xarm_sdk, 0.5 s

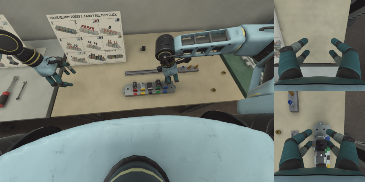R 367 -223 132, -1 -43 -90, -100 1 0, 35, tips 19 -26 131, 19 25 131, -19 27 131, -19 -26 131. L 388 321 165, 0 -22 -98, -100 2 0, 58, tips 19 37 131, 19 -37 131, -19 -36 131, -19 37 131. Base. Camera 111 -5 570, 39 -4 -92, -9 -100 0
right.set_servo_cartesian([367.5, -222.5, 131.8, 180.0, -25.3, -90.7])
right.set_gripper_position(263)
right.move_thumb(18.6, -25.8, 131.3)
right.move_index(18.6, 25.0, 131.1)
right.move_middle(-18.6, 26.8, 131.4)
right.move_ring(-18.6, -26.3, 131.3)
left.set_servo_cartesian([388.0, 321.2, 165.4, -179.8, -12.5, -91.3])
left.set_gripper_position(439)
left.move_thumb(18.6, 37.1, 131.2)
left.move_index(18.6, -36.8, 131.3)
left.move_middle(-18.6, -36.3, 130.8)
left.move_ring(-18.6, 36.8, 131.0)
base.move(0.0, 0.0, 0.0)

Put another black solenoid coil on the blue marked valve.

right.set_servo_cartesian([367.4, -222.9, 117.3, 179.9, -25.3, -90.7])
right.move_thumb(18.6, -25.9, 131.3)
right.move_index(18.6, 25.3, 131.1)
right.move_middle(-18.6, 10.8, 126.5)
right.move_ring(-18.6, -10.2, 126.3)
left.set_servo_cartesian([388.0, 321.3, 165.2, -179.8, -12.4, -91.3])
left.set_gripper_position(442)
left.move_thumb(18.6, 36.7, 131.1)
left.move_index(18.6, -36.6, 131.3)
left.move_middle(-18.6, -36.2, 130.7)
left.move_ring(-18.6, 37.1, 131.1)
base.move(0.1, 0.2, 0.0)
